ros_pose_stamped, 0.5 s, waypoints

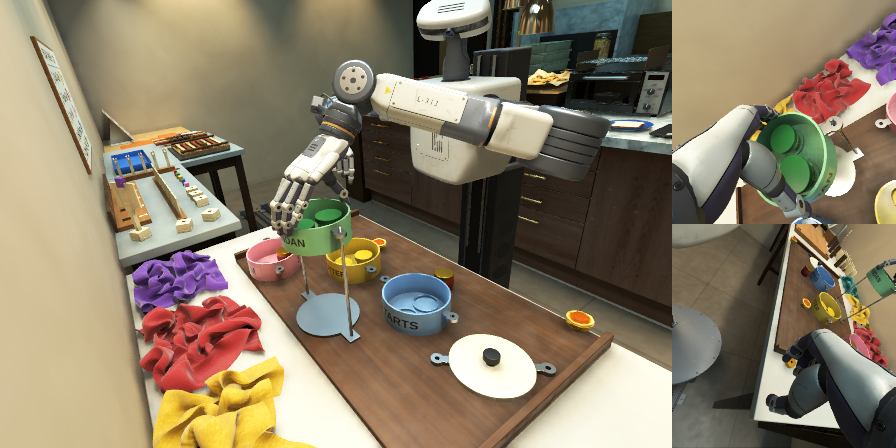R 330 -186 108, 0 -1 -100, 9 100 -1, 34, tips 15 13 124, 15 81 126, 6 43 74, -10 40 66, -21 39 60. L 609 315 234, 0 0 -100, -98 -19 0, 96, tips 15 23 118, 21 -115 119, 4 -115 121, -13 -110 120, -29 -106 101. Base. Camera 768 867 488, -31 -85 -43, -92 38 -10
right_pose: {position: {x: 0.3295, y: -0.1864, z: 0.1082}, orientation: {x: -0.043, y: -0.999, z: 0.007, w: 0.000}}
right_gripper: {position: 0.0343}
right_thumb: {thumb_x: 0.0151, thumb_y: 0.0128, thumb_z: 0.1242}
right_index: {index_x: 0.0149, index_y: 0.0808, index_z: 0.1257}
right_middle: {middle_x: 0.0061, middle_y: 0.0435, middle_z: 0.0739}
right_ring: {ring_x: -0.0100, ring_y: 0.0401, ring_z: 0.0657}
right_little: {little_x: -0.0212, little_y: 0.0387, little_z: 0.0596}
left_pose: {position: {x: 0.6089, y: 0.3153, z: 0.2343}, orientation: {x: -0.771, y: 0.636, z: 0.002, w: 0.000}}
left_gripper: {position: 0.0960}
left_thumb: {thumb_x: 0.0148, thumb_y: 0.0226, thumb_z: 0.1177}
left_index: {index_x: 0.0211, index_y: -0.1154, index_z: 0.1188}
left_middle: {middle_x: 0.0043, middle_y: -0.1147, middle_z: 0.1214}
left_ring: {ring_x: -0.0126, ring_y: -0.1102, ring_z: 0.1198}
left_little: {little_x: -0.0285, little_y: -0.1057, little_z: 0.1014}
base: {forward: 0.0000, left: 0.0000, turn_left: 0.000}

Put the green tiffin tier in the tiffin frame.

right_pose: {position: {x: 0.3294, y: -0.1865, z: 0.1082}, orientation: {x: -0.043, y: -0.999, z: 0.007, w: 0.000}}
right_gripper: {position: 0.0346}
right_thumb: {thumb_x: 0.0144, thumb_y: 0.0123, thumb_z: 0.1242}
right_index: {index_x: 0.0149, index_y: 0.0810, index_z: 0.1257}
right_middle: {middle_x: 0.0061, middle_y: 0.0435, middle_z: 0.0740}
right_ring: {ring_x: -0.0101, ring_y: 0.0400, ring_z: 0.0657}
right_little: {little_x: -0.0208, little_y: 0.0388, little_z: 0.0596}
left_pose: {position: {x: 0.6092, y: 0.3153, z: 0.1646}, orientation: {x: -0.771, y: 0.636, z: 0.002, w: 0.001}}
left_thumb: {thumb_x: 0.0108, thumb_y: 0.0121, thumb_z: 0.1208}
left_index: {index_x: 0.0196, index_y: -0.1037, index_z: 0.1231}
left_middle: {middle_x: 0.0050, middle_y: -0.1077, middle_z: 0.1232}
left_ring: {ring_x: -0.0107, ring_y: -0.1024, ring_z: 0.1218}
left_little: {little_x: -0.0285, little_y: -0.1057, little_z: 0.1015}
base: {forward: 0.0000, left: -0.0001, turn_left: 0.000}
